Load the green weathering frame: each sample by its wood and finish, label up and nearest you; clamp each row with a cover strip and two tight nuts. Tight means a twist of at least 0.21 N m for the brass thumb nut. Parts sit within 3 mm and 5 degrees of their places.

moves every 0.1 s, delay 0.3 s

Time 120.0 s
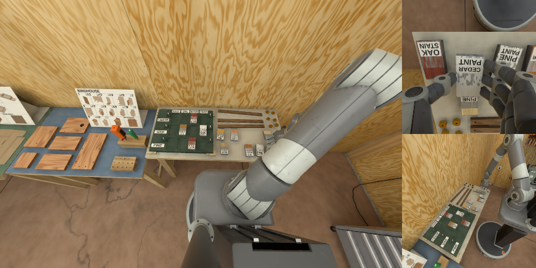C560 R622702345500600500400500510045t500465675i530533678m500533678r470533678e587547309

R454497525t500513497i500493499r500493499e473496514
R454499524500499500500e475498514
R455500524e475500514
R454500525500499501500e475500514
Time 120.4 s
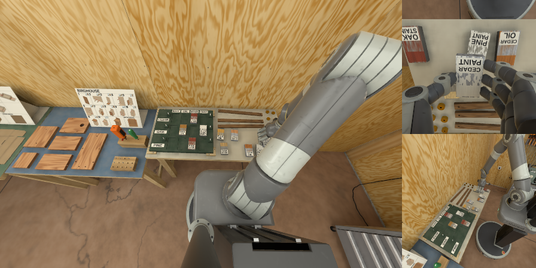C560 R602697356500600500400500510045t500465675i530533678m500533678r470533678e575542313

R454500525e475501513
R454500524t500512497m500493498e475502512
R454500524
R454500525500499500500
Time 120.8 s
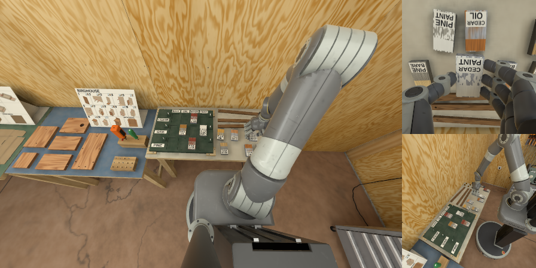C560 R582696367500600500400500509045t500465675i530533678m500533678r470533678e563542319

R454500525
R454500525
R455499524501499501500
R455500524
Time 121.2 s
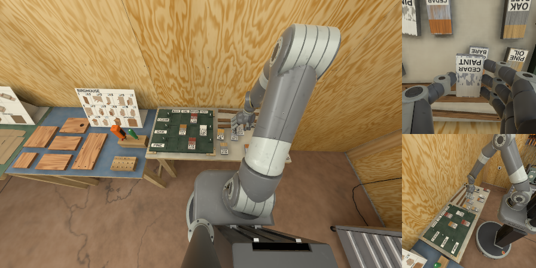C560 R564696377500600500400500508045t500465675i530533678m500533678r470533678e552544325

R454500525
R454500524500499500500
R454500524
R455499524
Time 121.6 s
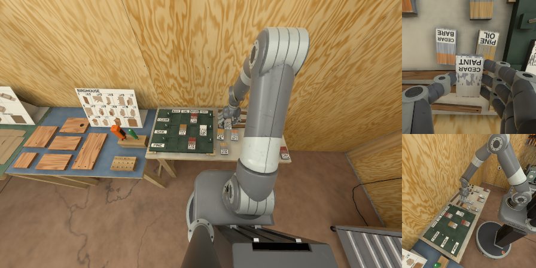C560 R541696389500600500400500507045t500465675i530533678m500533678r470533678e541547330

R455500524e473513510
R455502524
R456505524501499500500
R464510520
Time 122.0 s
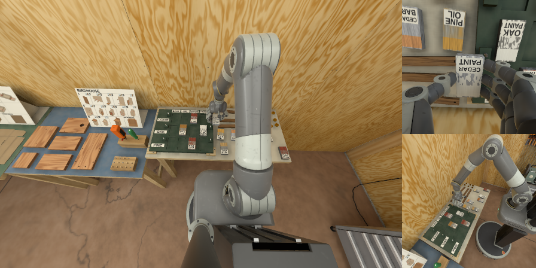C560 R524697399500600500400500506045t500465675i530533678m500533678r470533678e530553335

R476516513
R487518506500499501500
R496515502
R500508501
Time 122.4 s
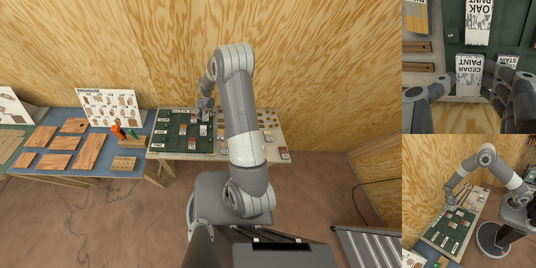C560 R508701407500600500400500506045t500465675i530533678m500533678r470533678e521561340

R500503500
R500500500
hold
hold
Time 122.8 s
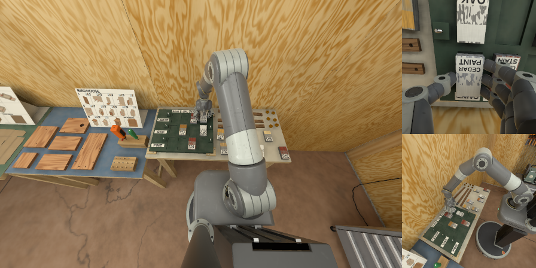C560 R507705408500600500400500505045t500465675i530533678m500533678r470533678e521564342

R500502500
R500504500
R500505500
R500505500
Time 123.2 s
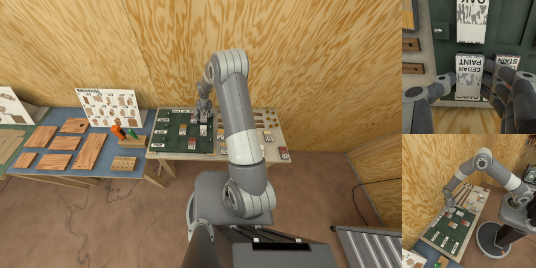C560 R507706408499600500400499505045t500465675i530533678m500533678r470533678e521564342

R500506500
R500505500
R500504500
R500502500
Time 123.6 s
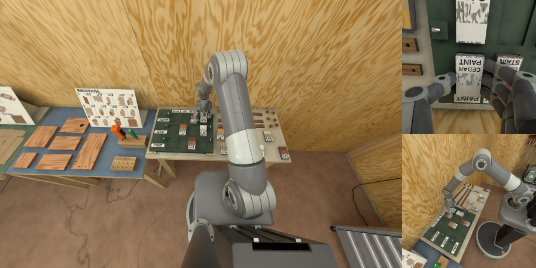C560 R507708408499600500400499505045t500465675i530533678m500533678r470533678e521566343

R500501500
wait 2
Rt500506499i500496499m500497499r500497499
R500500500500500499500t500499500i500499500m500499500r500499500
Rt500498500i500502500m500501500r500502500
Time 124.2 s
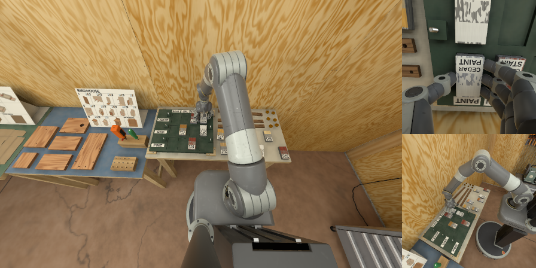C560 R507709408499600500400499505045t500465675i530533678m500533678r470533678e521567344

Rt500498500i500503500m500503500r500503500
Rt500498500i500504500m500504500r500504500
Rm500503500
hold
Ri500502500
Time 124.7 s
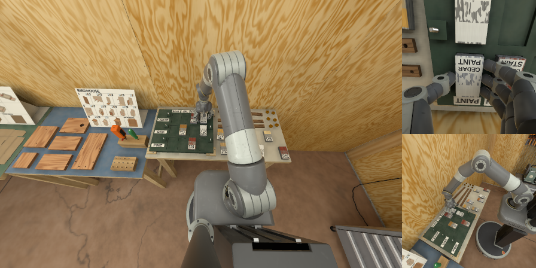C560 R507709408500600500400500505050t500462676i530535678m500535678r470535678e520567344

hold
Rr500501500
R500497500
R500493500
R502486499
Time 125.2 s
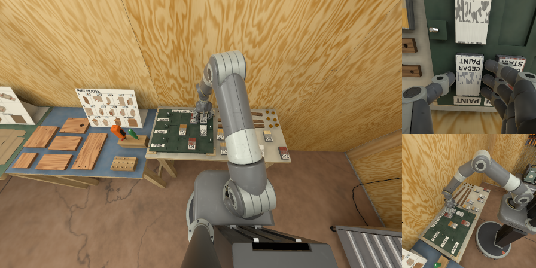C560 R507709408500600500400500505053t500461676i530537678m500537678r470537678e520567344

R505478498
R515475493
R529478486
R540486480t500499500
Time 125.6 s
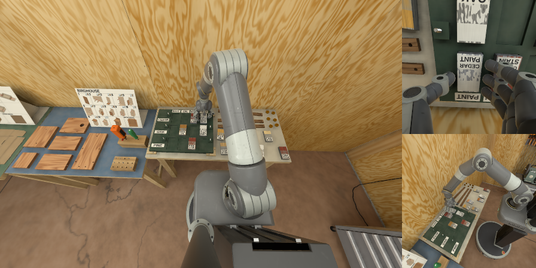C560 R508703408500600500400500505053t500461676i530538678m500537678r470538678e521563341

R545493477
R546498476
R547500476e522488490
R547500476e522489490
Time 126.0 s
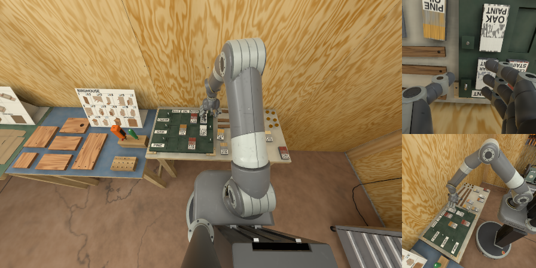C560 R526697398500600500400500505053t500461676i530538678m500537678r470538678e530553335

R547500476499499500500e524490491
R547499477
R547500477500500500500
R547500477
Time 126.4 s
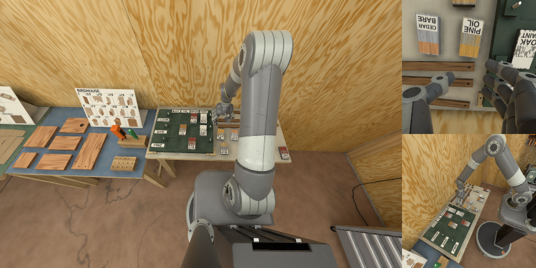C560 R547697388500600500400500504054t500460676i530538678m500537678r470538678e541548330

R547500476
R547500476
R547500476
R547500477
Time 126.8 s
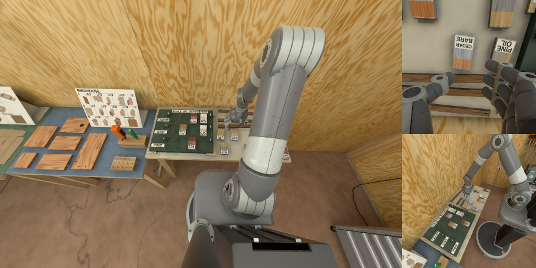C560 R565696378500600501400500504054t500460676i530538678m500537678r470538678e553544325

R546500477
R546500477
R547500476500499500500
R547500476e522501488
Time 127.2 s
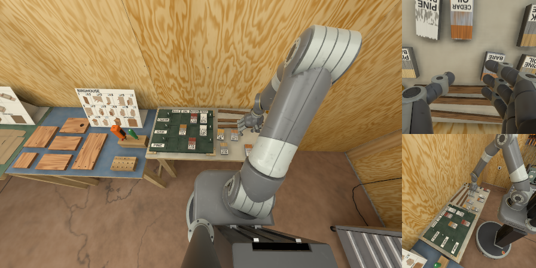C560 R585697368500600500400500504054t500460676i530538678m500537678r470538678e565543320

R547500476e520502489
R546500477499500499500e523503487
R547499477e525503486
R547500476e524504486
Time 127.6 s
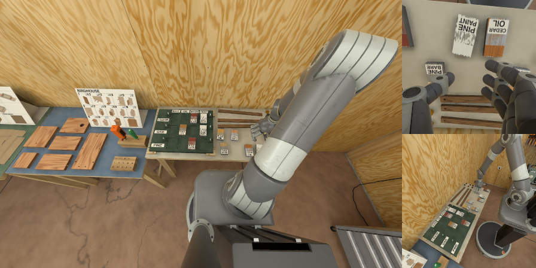C560 R609696355499600500400499503054t500460676i530538678m500537678r470538678e576543314

R547500476e523505486
R546502476e523507487
R545504478e524509488
R537509481e523512491
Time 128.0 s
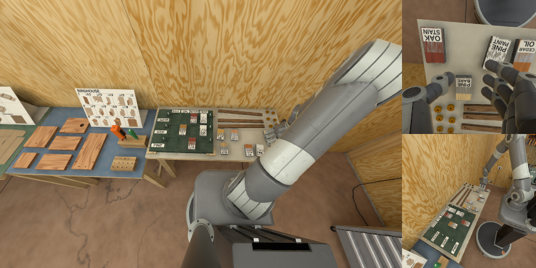C560 R626697346500600500400500503054t500460676i530538678m500537678r470538678e587546307

R527515487500499500500e519514497
R515517493
R505514497
R501508499
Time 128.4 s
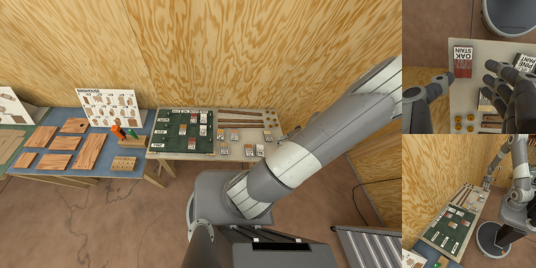C560 R643701338499600500400499502054t500460676i530538678m500537678r470538678e597551303

hold
hold
hold
R500505500
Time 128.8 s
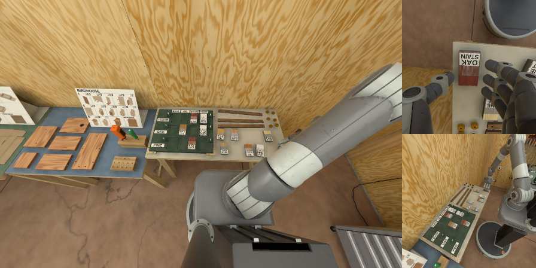C560 R644705337499600500400499502054t500460676i530538678m500537678r470538678e600554304

R500510500
R500514501
R500516501
R499515500
R500512500
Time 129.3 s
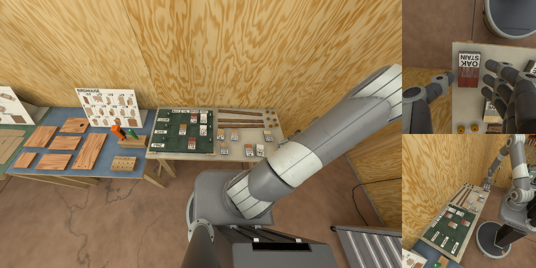C560 R644708337499600500400499502054t500460676i530538678m500537678r470538678e601556305

R500509499
R500505500
R500502500
R500501500
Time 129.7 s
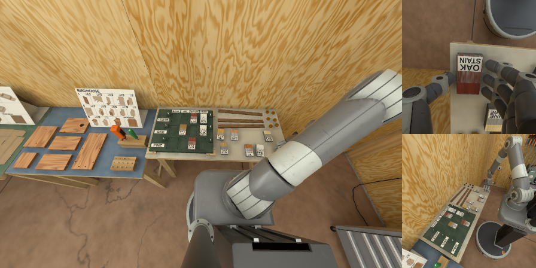C560 R644714337499600500400499502054t500460676i530538678m500537678r470538678e604560307

hold
hold
Rt500504500i500496500m500496500r500496500
Rt500505500i500495500m500495500r500495500
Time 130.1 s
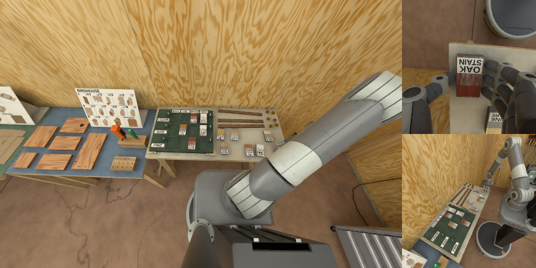C560 R644715337500600500400500502054t500460676i530538678m500537678r470538678e604560307

Ri500495500r500495500
Ri500499500m500499500r500499500
Rt500511497i500496499m500495499r500496499
Rt500520494i500491498m500491498r500491498
R500499500t500521493i500490497m500489497r500490497
R500496500t500520494i500488497m500488497r500488497
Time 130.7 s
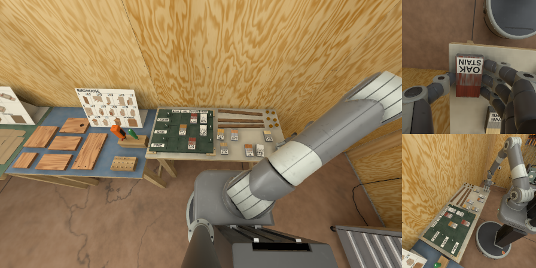C560 R644715337500600500400500502048t500463676i530534678m500534678r470534678e604560307

R500491500t500518495
R500482500t500517496i500490498m500489498r500489498
R498474500t500516496r500490498
R488468502m500490498
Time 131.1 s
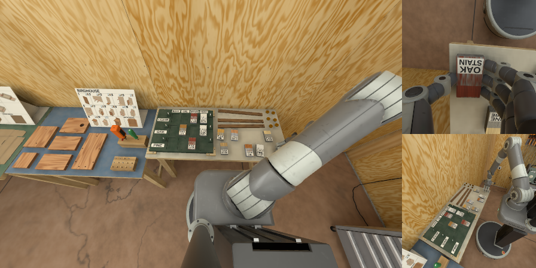C560 R644713337500600500400500502044t500466675i530534678m500534678r470533678e604559306

R477466506500501500500t500516496i500491498m500491498r500491498
R464475511t500515496i500492498r500492498
R453487513m500492498
R449495514t500514496
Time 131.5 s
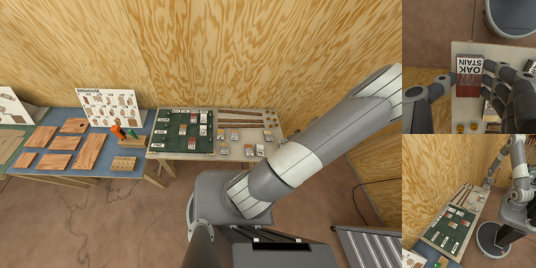C560 R639700338500600500400500502045t500465675i530533678m500533678r470533678e595549303

R448498514t500514497e471489513
R448500514
R448500514
R448500514
